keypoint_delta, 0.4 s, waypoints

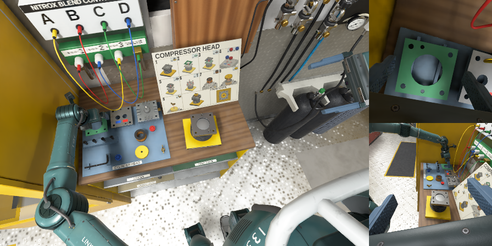R 349 412 291, -95 29 -13, -22 -31 92, 110. L -387 751 364, -9 93 35, 96 0 27, 104. Base. Camera 807, 0 91 42, 100 0 0

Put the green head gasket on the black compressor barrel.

R500500500 L497521505502505487502504485 B500500500
